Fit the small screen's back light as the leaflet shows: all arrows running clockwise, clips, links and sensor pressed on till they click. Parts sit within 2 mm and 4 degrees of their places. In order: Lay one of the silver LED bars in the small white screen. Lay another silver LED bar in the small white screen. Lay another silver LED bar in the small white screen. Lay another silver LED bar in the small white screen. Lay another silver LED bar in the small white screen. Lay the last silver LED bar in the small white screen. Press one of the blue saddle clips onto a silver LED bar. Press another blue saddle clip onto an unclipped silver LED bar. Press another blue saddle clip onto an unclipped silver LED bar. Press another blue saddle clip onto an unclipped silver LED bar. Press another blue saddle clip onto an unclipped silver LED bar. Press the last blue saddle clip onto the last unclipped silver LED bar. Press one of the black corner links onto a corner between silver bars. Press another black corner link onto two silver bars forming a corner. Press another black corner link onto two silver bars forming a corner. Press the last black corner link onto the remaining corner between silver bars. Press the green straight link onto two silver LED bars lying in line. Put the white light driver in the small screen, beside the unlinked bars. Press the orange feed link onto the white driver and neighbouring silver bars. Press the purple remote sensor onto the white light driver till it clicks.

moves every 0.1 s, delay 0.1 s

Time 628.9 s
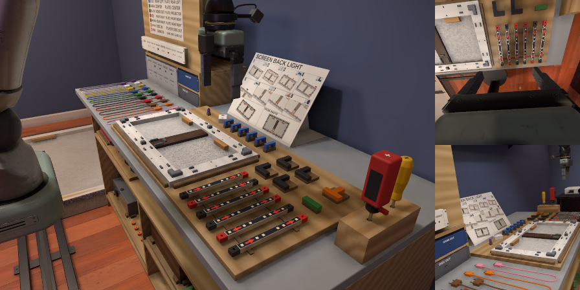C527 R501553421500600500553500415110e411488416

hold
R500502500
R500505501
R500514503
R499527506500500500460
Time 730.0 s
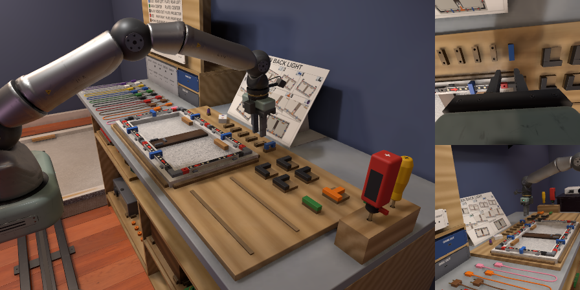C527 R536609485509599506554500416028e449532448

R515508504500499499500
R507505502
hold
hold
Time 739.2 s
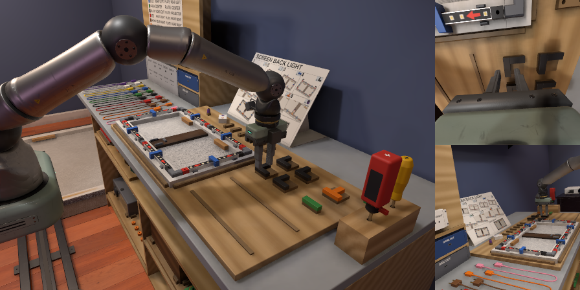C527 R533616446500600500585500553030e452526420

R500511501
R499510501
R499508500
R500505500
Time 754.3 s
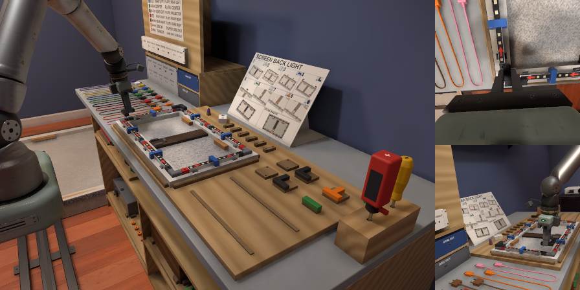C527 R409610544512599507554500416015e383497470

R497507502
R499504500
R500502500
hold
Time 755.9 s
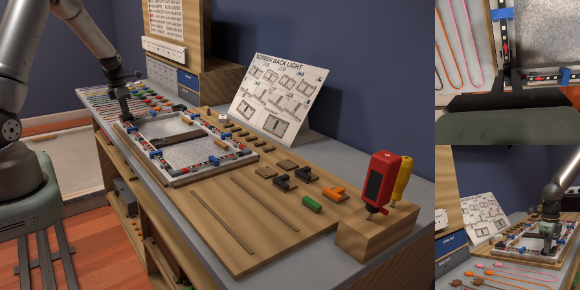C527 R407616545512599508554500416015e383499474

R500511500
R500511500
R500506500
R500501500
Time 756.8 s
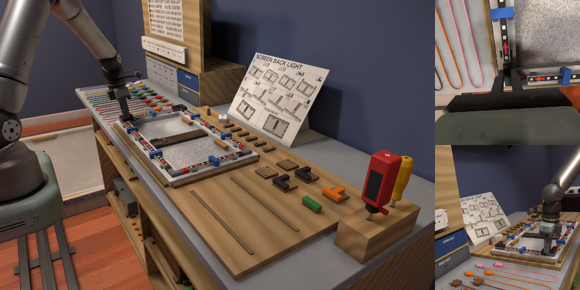C527 R407616545512599508554500416015e383500474

hold
hold
R500497500
R500491500
R501488499500501500500
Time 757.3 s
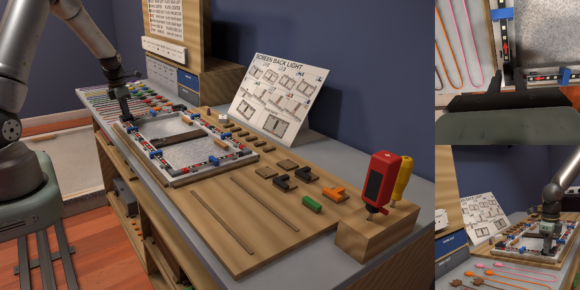C527 R407615545512599508554500416026e383499473

R505490496500502500500
R514493489500505500500
R524495478499508501500
R535495469499511501500
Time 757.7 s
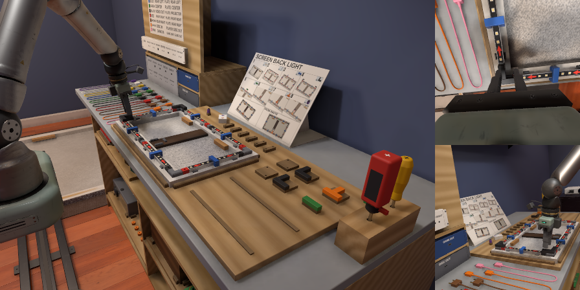C527 R411611542512599507549500413026e383497470

R544494462500515501500
R548495458499516501504
R549495457499516502500
R549496457500517502500
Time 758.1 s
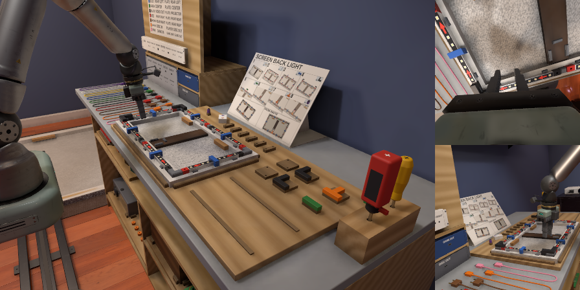C527 R431609525511599503529500404030e389493463

R549496457500517501500
R549497457499516501500
R549498457499516501500
R549498457500517501500
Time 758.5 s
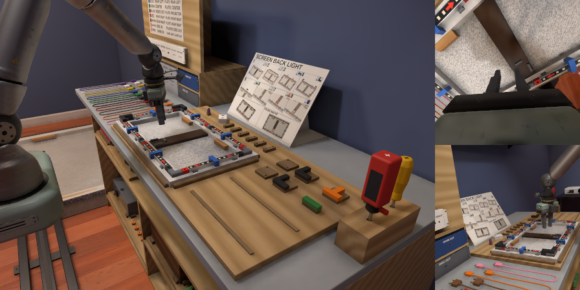C527 R453607506510600500504500400030e396492456

R549499458500517502500
R549500458500516502500
R549500457500516501500
R549500457500517501500
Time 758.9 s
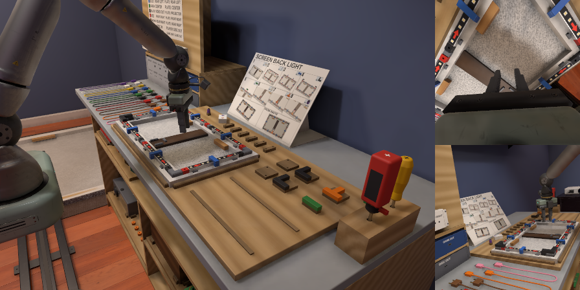C527 R474607487507600498478500402030e406494452

R549501458500517501500
R549502457501516501500
R549502457501516501500
R549503458501517501500
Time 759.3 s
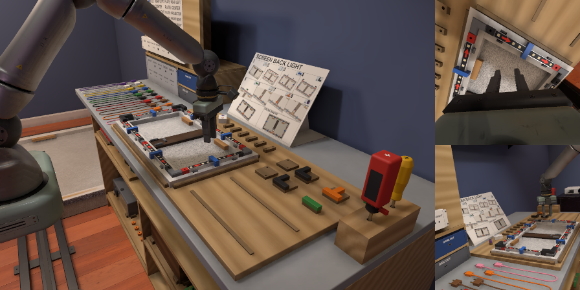C527 R496607469504600498454500411030e418499449

R549504458501517501500
R549504458501516501500
R549504458501516500500
R548505458501516500500
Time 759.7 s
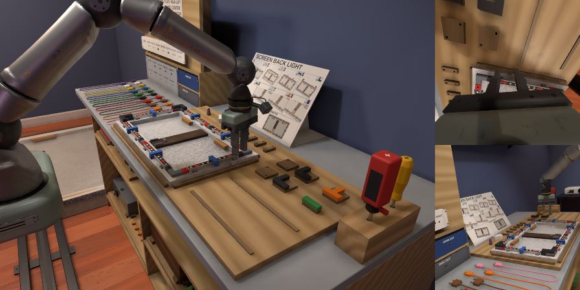C527 R518609450501600499433500426030e434510444

R547506459501516501500
R542508464501514500500
R534509471501511500500
R524510480500508500500
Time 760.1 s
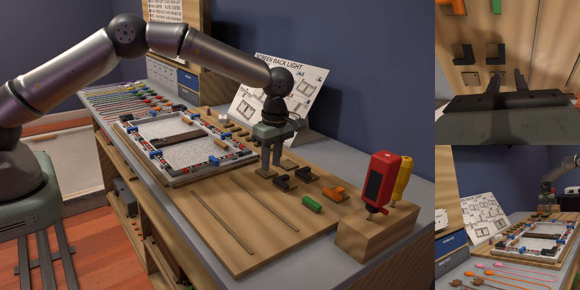C527 R537611433500600500418500442030e449526436

R514512489500505500500
R506508495500502499500
R502504498
R501502500
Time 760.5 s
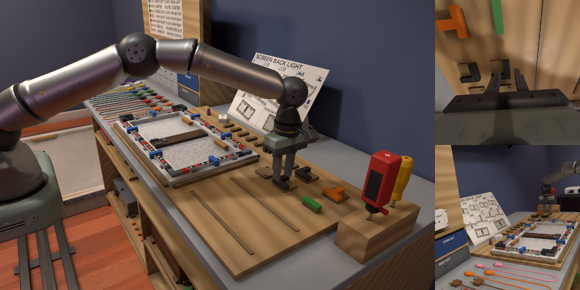C527 R543615429500600500415500448030e455535432

hold
hold
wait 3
R500503500
R500506500
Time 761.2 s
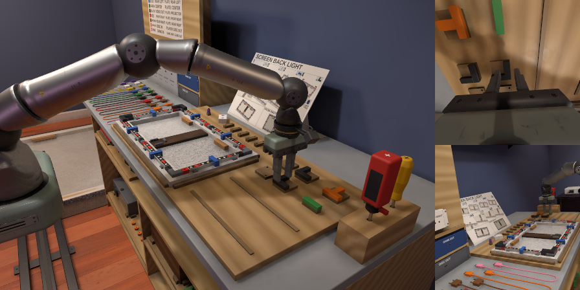C527 R543616429500600500415500448030e455536432

R500510500
R500511501500499500500
R500511501
R500508500
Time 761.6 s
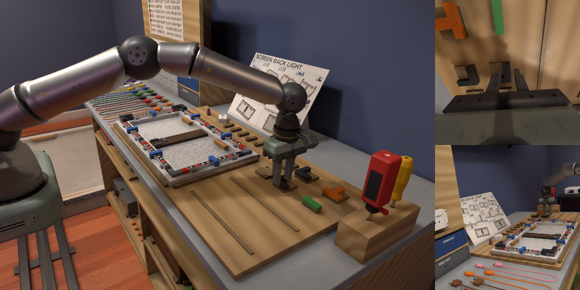C527 R543619429500600500415500447030e456537432

R500505500
R500502500
hold
R500500500500500500470
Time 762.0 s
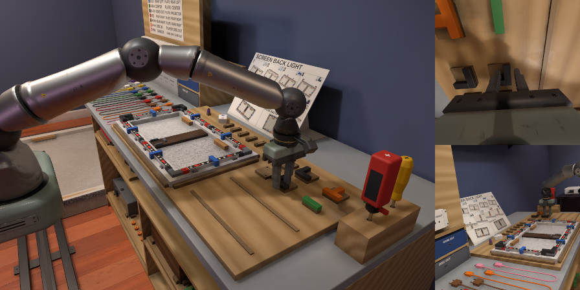C527 R543622429500600500415500447030e456538432

hold
hold
hold
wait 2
R500493500
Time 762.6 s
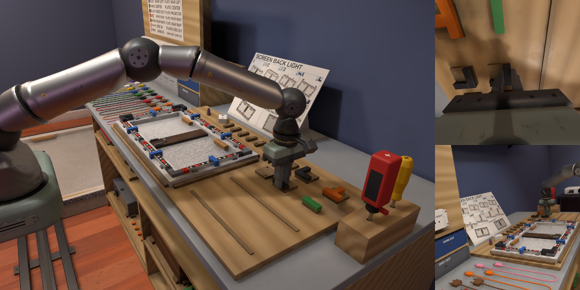C527 R543622429500600500415500447015e456538432

R500486501500499500500
R499476503500494500500
R497470506500488500500
R494474511500479500500
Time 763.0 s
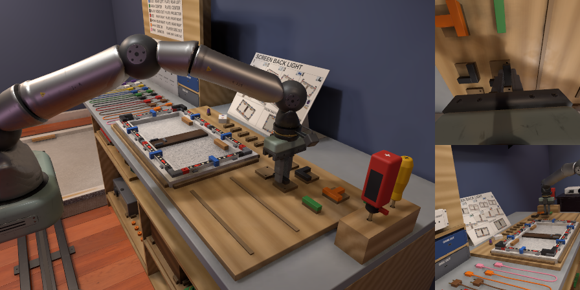C527 R543616430500600500417500444015e455535432

R493485517500470501500
R492493520500464501500
R491496521500460500500
R490496522500459500500
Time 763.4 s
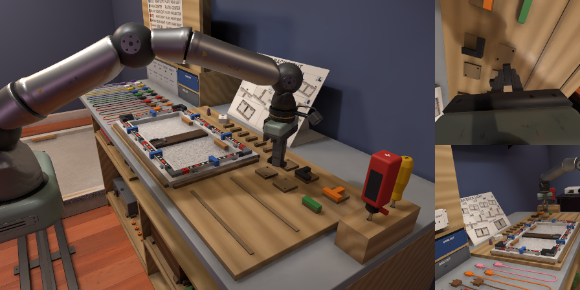C527 R540608436500600500448500415015e452530433

R490498523500459500500
R490498522500460500500
R490499521500460500500
R491499521500459500500
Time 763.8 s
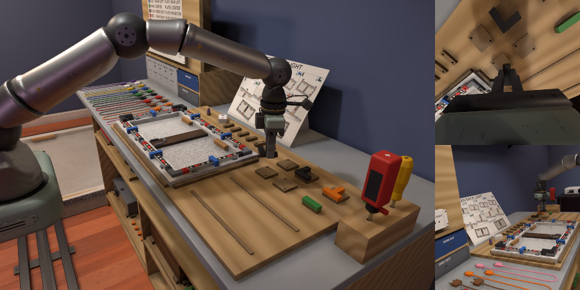C527 R535607446500600500508500400015e449525435

R491500521500459500500
R491500522500459500500
R490500522500459500500
R490500522500460500500
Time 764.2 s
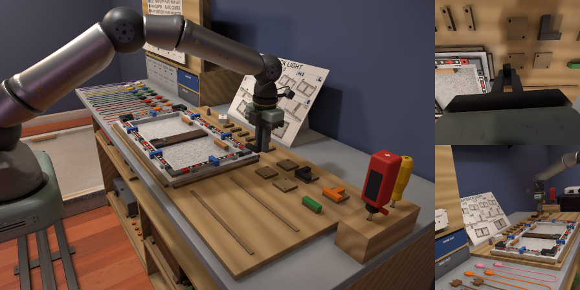C527 R531607456500600500565500424015e447522435

R491502522500460500500
R491503522500459500500
R490503521500459500500
R491502521500460500500
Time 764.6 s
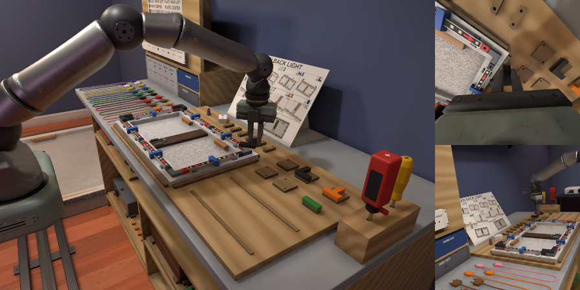C527 R527608465500600500597500477015e446521436

R492503520500462500500
R492503518500467500500
R493504515500473500500
R495506511500480500500
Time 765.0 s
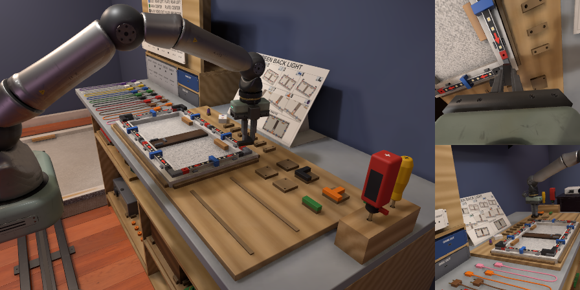C527 R523609474500600500594500533015e446521437

R497508507500487500500
R498508503500493500500
R499507501
R500505500
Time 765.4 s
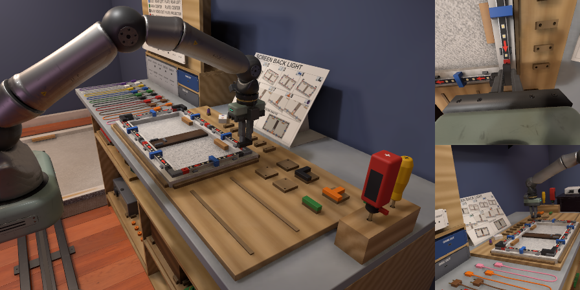C527 R521612477500600500585500553015e446522437

hold
hold
R500500500
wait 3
R501501500
R501502500
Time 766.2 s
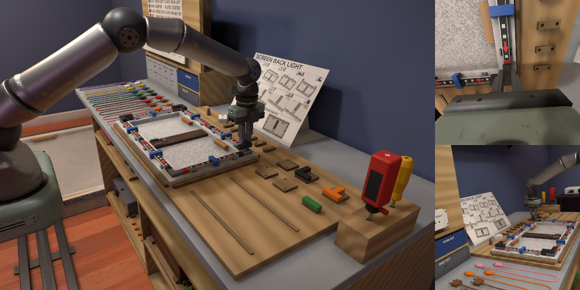C527 R521613477500600500585500553015e447523437

R501504500500499501500
R500505500
R500507500
R500507500
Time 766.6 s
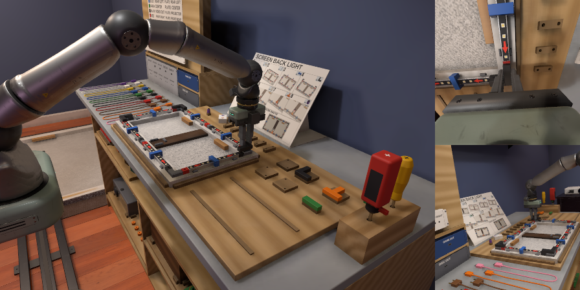C527 R522615478499600500584501554015e448524437

R500509500
R500511499
R500513500
hold
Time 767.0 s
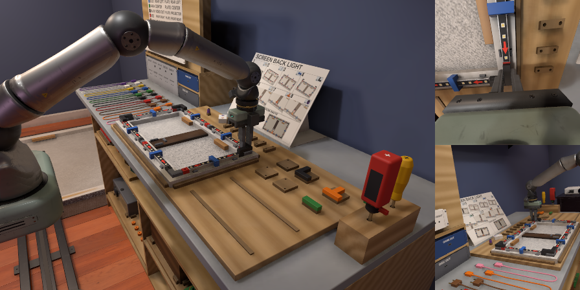C527 R522616478500600500584500554015e448525438

R501507500
R501501500
R501500500
R501500500500500500500
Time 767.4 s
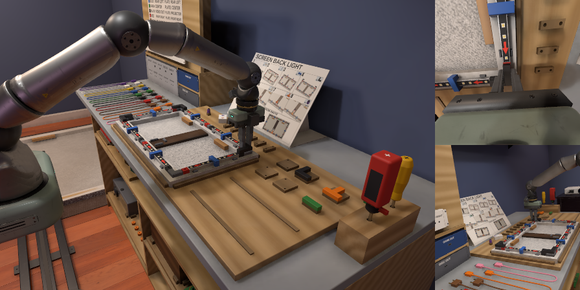C527 R522616478500600500584500554015e448525437

hold
hold
R501500500500500500511
hold
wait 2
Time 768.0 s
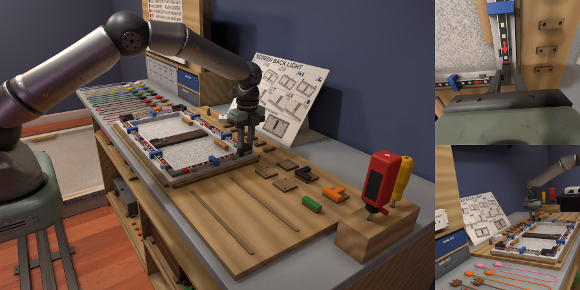C527 R522616478500600500584500554026e448525437

R500496499500501500500
R501490499
R504486496501505500500
R510484492502512501500
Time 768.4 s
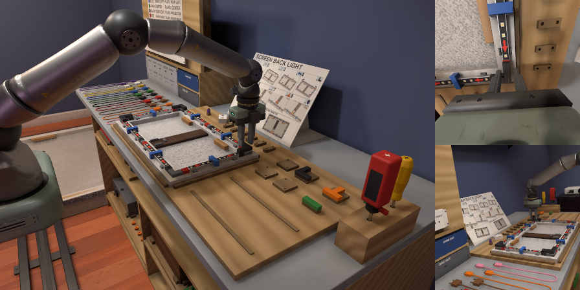C527 R522613477500600500585500552026e447524437

R518486486504521502500
R525491482505529502500
R531495478506534501500
R533497477507537500500
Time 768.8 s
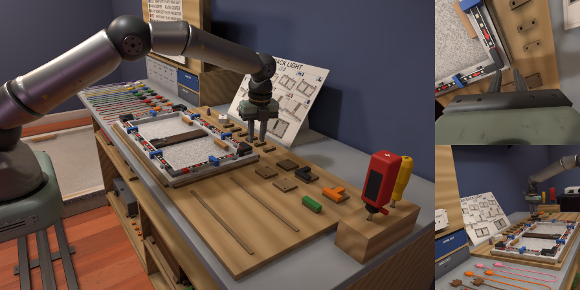C527 R531608471499600507598500519026e450526434

R535498475507538499504
R535499475506538499500
R535501475506538498500
R535503475506537496500
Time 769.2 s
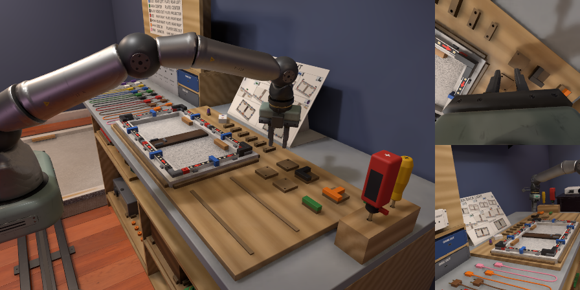C527 R547607460506599515592500461030e455535430

R533504476505535496500
R529506479504530496500
R522509484503523496500
R515511489502516497500
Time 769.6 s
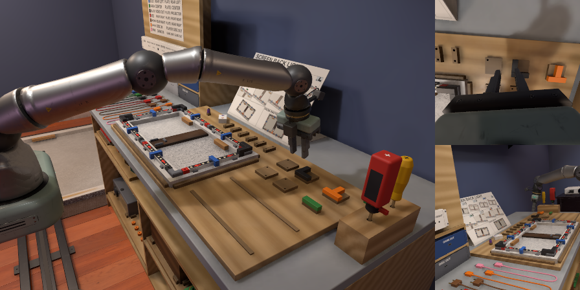C527 R560610450520597516563500422030e459544427

R509512494501509499500
R504511498
R501507500
R500504500
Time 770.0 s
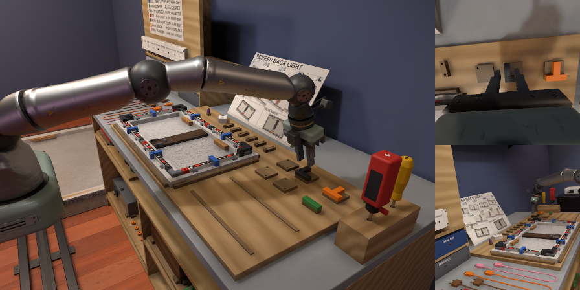C527 R563614448523596515553501415030e461549426

R500502500
hold
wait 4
R500503500
R500506501
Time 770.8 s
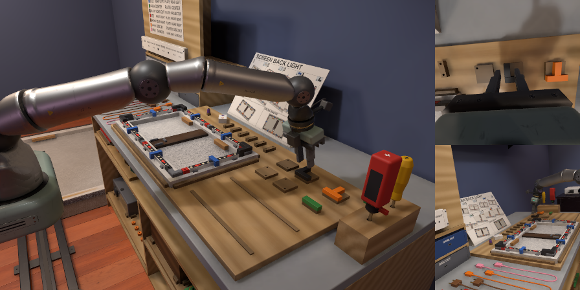C527 R563615448523596515554500416030e461550426

R500510501
R500511501500500499500
R500510501
R500508501
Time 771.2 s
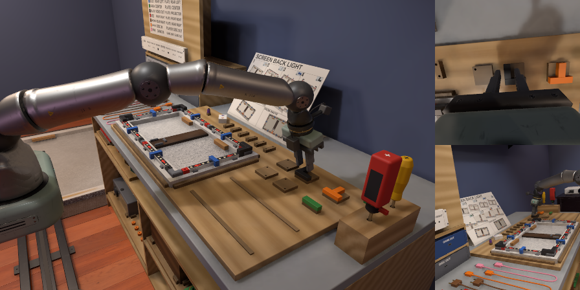C527 R563619448523596515554500416030e461550427

R500506500
hold
hold
R500500500500500500470
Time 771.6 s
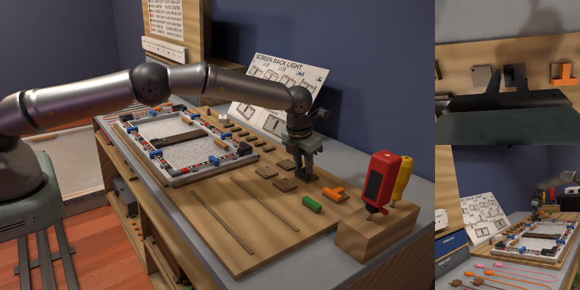C527 R563621448524596515554500416030e461551427

hold
hold
hold
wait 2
R500494500
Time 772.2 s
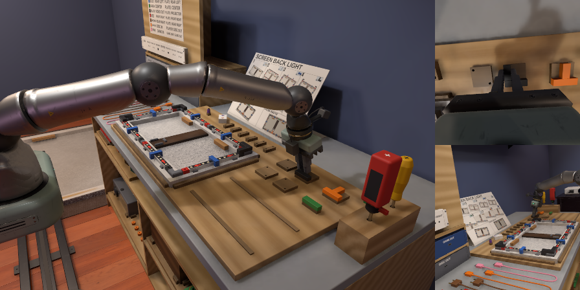C527 R563621448524596515554500416015e461551427

R498487500
R492475500499496500500
R483468500500492500500
R468470499500486500500
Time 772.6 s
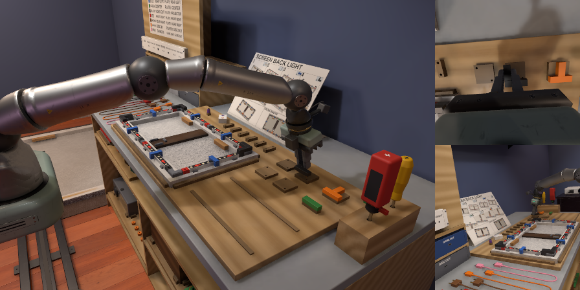C527 R562615448524596515556499417015e460545426

R454479498500479501500
R444487498500474501500
R438492498500471501500
R435494498500470501500
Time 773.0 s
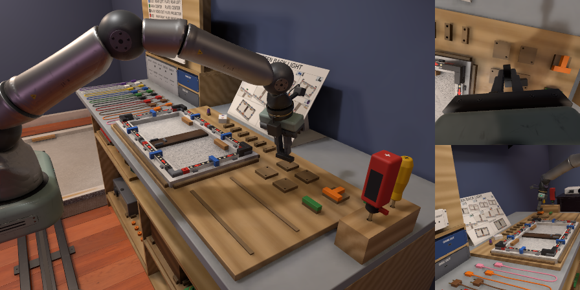C527 R544606448518596521577499436015e448520420

R434496497500470501500
R434499497500470501500
R435501497500470501500
R435503497500470501500
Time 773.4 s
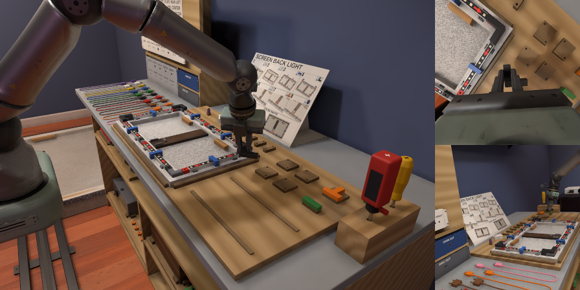C527 R515604446508596527597499477015e434503410

R435504496500470501500
R438505496500471501500
R441507496500472501500
R449508496500476501500
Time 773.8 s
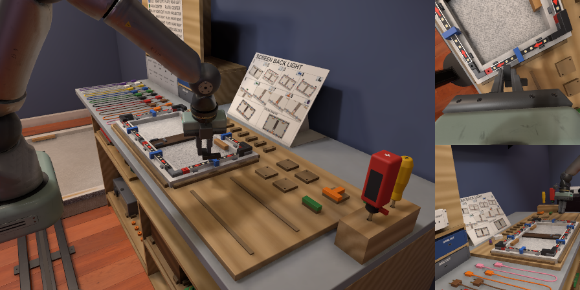C527 R486605445495596527598499521015e421494405

R459508497500481501500
R471509498500486501500
R481510499500491501500
R490509499500495501500
